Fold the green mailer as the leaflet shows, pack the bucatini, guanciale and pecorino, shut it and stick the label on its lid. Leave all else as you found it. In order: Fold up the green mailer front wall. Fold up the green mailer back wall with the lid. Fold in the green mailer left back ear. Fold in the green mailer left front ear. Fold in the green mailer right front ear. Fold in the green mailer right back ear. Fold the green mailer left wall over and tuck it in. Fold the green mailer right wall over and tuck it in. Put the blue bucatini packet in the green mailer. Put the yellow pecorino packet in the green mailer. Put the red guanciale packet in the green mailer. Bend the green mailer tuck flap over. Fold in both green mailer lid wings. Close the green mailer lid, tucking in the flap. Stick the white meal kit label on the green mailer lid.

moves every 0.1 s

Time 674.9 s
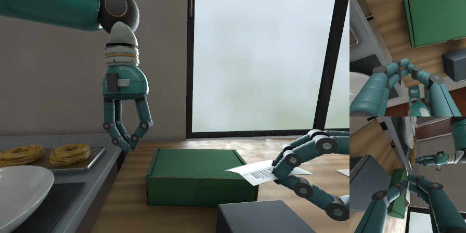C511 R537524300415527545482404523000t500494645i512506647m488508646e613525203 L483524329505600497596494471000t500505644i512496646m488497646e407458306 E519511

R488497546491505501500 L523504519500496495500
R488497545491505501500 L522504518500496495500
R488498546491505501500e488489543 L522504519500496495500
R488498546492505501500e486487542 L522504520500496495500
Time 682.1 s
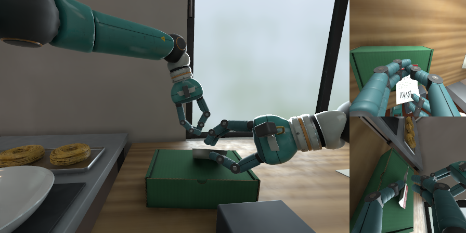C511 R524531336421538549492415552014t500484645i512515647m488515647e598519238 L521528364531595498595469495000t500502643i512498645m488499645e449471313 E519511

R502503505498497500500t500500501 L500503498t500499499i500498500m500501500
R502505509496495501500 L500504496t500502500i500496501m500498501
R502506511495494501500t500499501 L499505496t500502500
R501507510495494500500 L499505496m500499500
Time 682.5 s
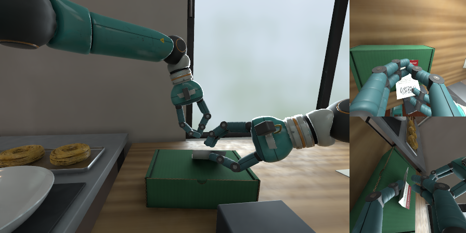C511 R525534339418539540489418557014t500484646i512515647m488515647e595518243 L521529363531595498595469495000t500504644i512496645m488497646e448471313 E519511

R501508508494496500500 L500504496
R501509507493498500500 L500504495m500499500
R500509506493498500500 L500504495
R500508505494499500500t500500499 L500504496i500500501
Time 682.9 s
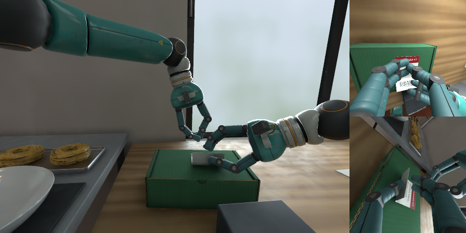C511 R525537342416543533487424564014t500483646i512515647m488515647e590514249 L521531361531595498595469495000t500505644i512495646m488497646e446472313 E519511

L500503497
R500501501499500500500t500501499 Li500501500
L500500500
hold
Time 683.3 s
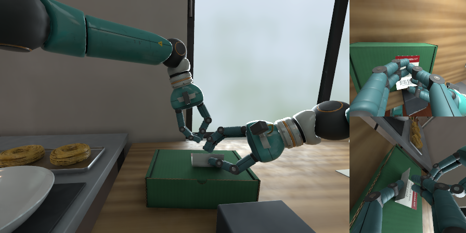C511 R525538342416543532487426565014t500484645i512515647m488515647e589514250 L521531360531595498595469495000t500505644i512495646m488497646e445472313 E519511

hold
L507511496500500504500
L513521492500500509500i500501500
L512524492500500508500
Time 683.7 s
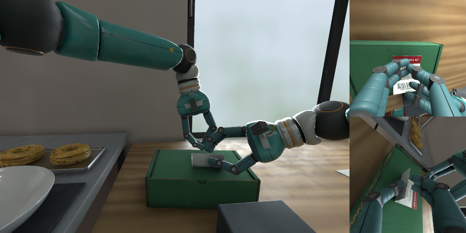C511 R525538342416543532487426565014t500484645i512515647m488515647e589514250 L524537358523597498597477495000t500505644i512495646m488497646e451474313 E519511

L506520495500500504500
Rt500501500 L501516498
L500512499
Rt500501500
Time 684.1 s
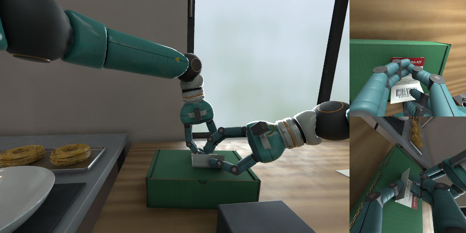C511 R525538343416544532486426565015t500483646i512515647m488515647e590514250 L525542358522598498597478495000t500505644i512497645m488498645e454476312 E519511

Lm500498501
Rt500502500 L501507498t500500499
L501507497
L501507495
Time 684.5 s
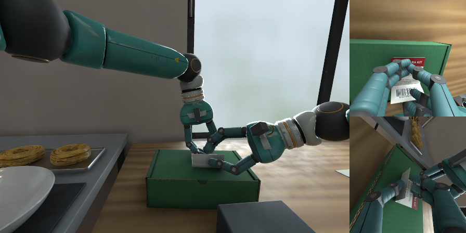C511 R525538342416543532487426565013t500484646i512515647m488515647e589514250 L524542357522598499597478495000t500506643i512498644m488498645e453476312 E519511

L501506494
L501506495
L500506496t500499500
hold
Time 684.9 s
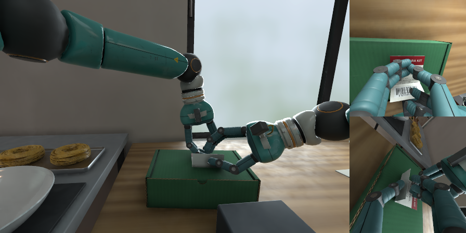C511 R525538342416543532487426565013t500485646i512515647m488515647e589514250 L525542356522598499597478495000t500507644i512499644m488499644e452476313 E519511

Rt500499500
Lt500499500
hold
Lt500494498i500501500m500501500
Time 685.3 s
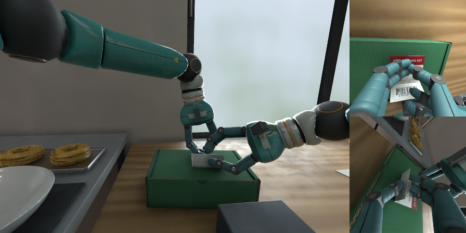C511 R525538342416543532487426565014t500484646i512515647m488515647e589514250 L525542356522598499597478495000t500507644i512499644m488499644e452476313 E519511

R500500499 Lt500485493i500507497m500507497
R500500497 Lt500478488i500513494m500513493
R501501495 Lm500513493
R500501494 L500505498m500513493
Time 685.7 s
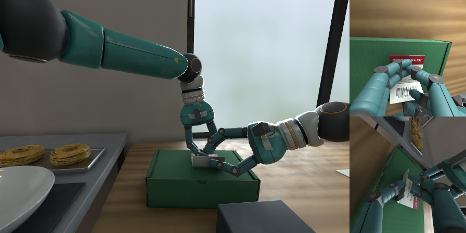C511 R525538341416543532487426565014t500484646i512515647m488515647e590515249 L525542356522598499597478495000t500503643i512500644m488500644e452476313 E519511

R500501494
R500502493 Lm500514493
R500501492
R500500493 Lt500481489
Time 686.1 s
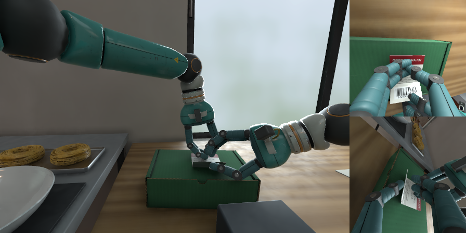C511 R525538337416543532487425565014t500484646i512515647m488515647e592516246 L525542356522598499597478495000t500502643i512500644m488500644e452476313 E519511

R500500496
hold
hold
hold
hold
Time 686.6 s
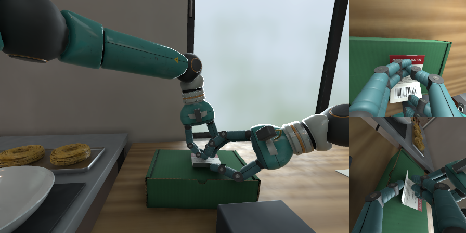C511 R525539337416543532487426565014t500484646i512515647m488515647e593517245 L525542356522598499597478495000t500502643i512499644m488500645e452476313 E519511

R500500501
hold
R500500501
hold
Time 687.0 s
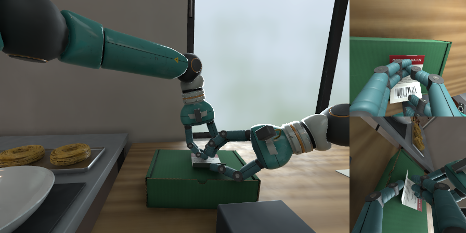C511 R525538337416543532487425565014t500484646i512515647m488515647e593517246 L525542356522598499597478495000t500502643i512499644m488500645e452476313 E519511

hold
R500500498
R500500495
R500499492
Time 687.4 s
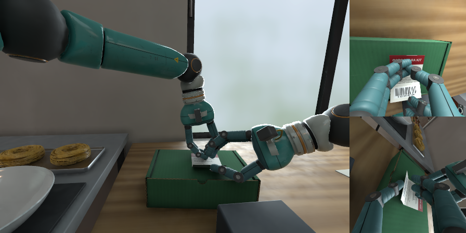C511 R525538335416543532487426565014t500484646i512515647m488515647e594517245 L525542356522598499597478495000t500502643i512499644m488500645e452476313 E519511

R500498491
R500497491
R500497492
R500499496
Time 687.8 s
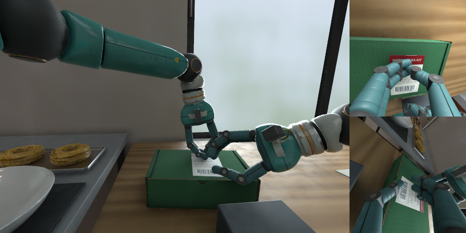C511 R525537332416543532487425565014t500484646i512515647m488515647e596518242 L525542356522598499597478495000t500502643i512499644m488500645e452476313 E519511

R500500499
hold
hold
R512489494t500496500i500504500m500504500e512494495 L499506494499500502500
R525478489t500488500i500512500m500513500e522489489 L499506489
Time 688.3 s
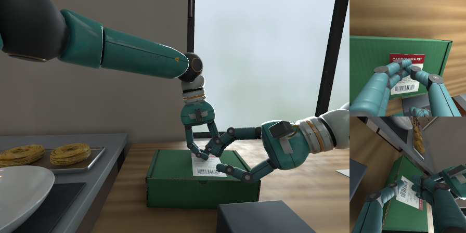C511 R528533330416544532487425565017t500482646i512517647m488516647e599517240 L525542355521598499598479495000t500502643i512500644m488500645e452476312 E519511

R533475489t500485500i500515500m500515500e523488488 L499506486499500503500
R535477492e520488489 L499506486499500503500
R537477494e518487490 L499506487499500503500e497496501
R538477495e516486491 L499506487
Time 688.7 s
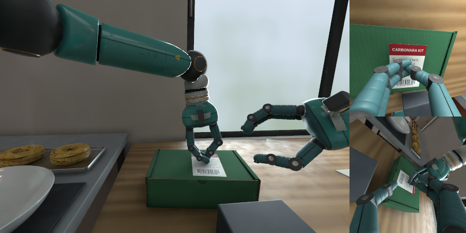C511 R544523326416543532487425565044t500469646i512530647m488530647e608511235 L525542350518598499598482495000t500502643i512500644m488500645e450474313 E519511

R538477494e515486492 L499505486499501503500
R535478495e513486493 L499505486499501503500
R521488497 L499505486499500503500
R507496500 L499505487
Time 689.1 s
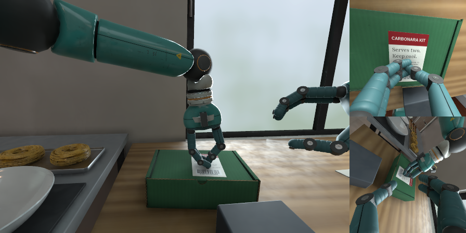C511 R556516324416543532487426565045t500468646i512531647m488530647e613506232 L524543345515599499599485495000t500502643i512499644m488500645e449473313 E519511

L499505487499500502500i500512493
L499505486499500503500
L499505486
L499504488499501502500
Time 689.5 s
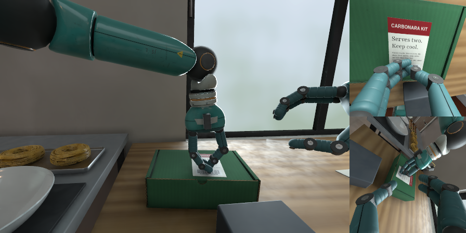C511 R556516324416543532487426565045t500468646i512531647m488530647e613506233 L524543340512599499599488495000t500502643i512499644m488500645e448472313 E519511

L499504492
L499504496499500501500
hold
hold
L499487498t500486491i500509495m500510494
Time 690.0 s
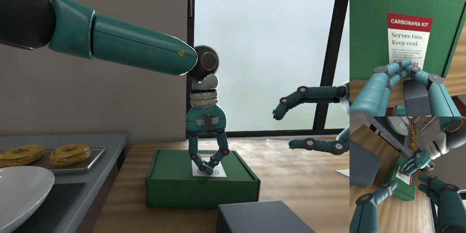C511 R556516324416543532487426565045t500468646i512531647m488530647e613506233 L524543338511599499599489495000t500501643i512499644m488500645e448472313 E519511

L496469498t500503499i500494500m500494500
L487460501t500520502i500478502m500476502
L477465501t500526503i500472503m500471502
L469467503t500526503i500476502
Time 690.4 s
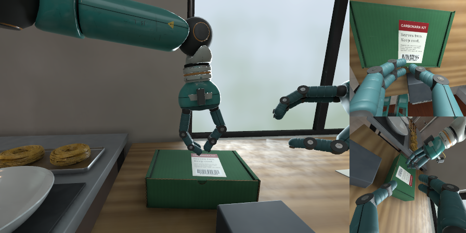C511 R556516324416543532487425565045t500468646i512531647m488530647e613506233 L518528338511599499599489495015t500516644i512483646m488484646e441464313 E519511

L465467504i500486501
L464467504
L467469503
L480482502
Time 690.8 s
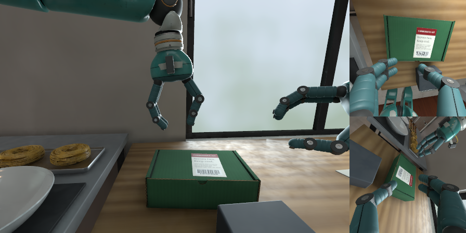C511 R556516324416543532487426565045t500468646i512531647m488530647e613506232 L503514340511599499599489495044t500531646i512470647m488470647e427456311 E519511

L493495501
hold
hold
hold
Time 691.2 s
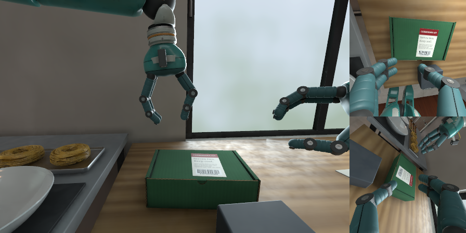C511 R556516324416543532487426565045t500468646i512531647m488530647e613506232 L501512340511599499599489495044t500531646i512470647m488470647e426455311 E519511

hold
hold
hold
hold
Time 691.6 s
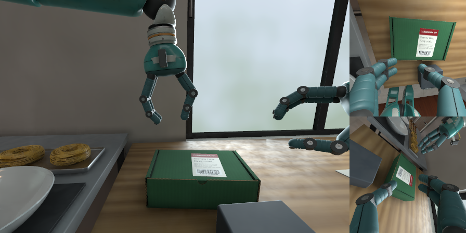C511 R556516324416543532487426565045t500468646i512531647m488530647e613506232 L501512340511599499599489495044t500531646i512470647m488470647e426455311 E519511

hold
hold
hold
hold
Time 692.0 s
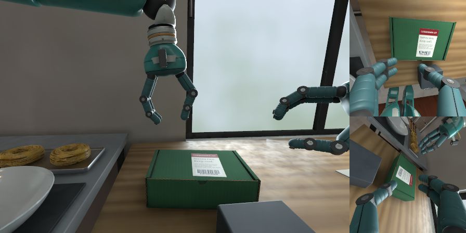C511 R556516324416543532487426565045t500468646i512531647m488530647e613506232 L501512340511599499599489495044t500531646i512470647m488470647e426455311 E519511

done
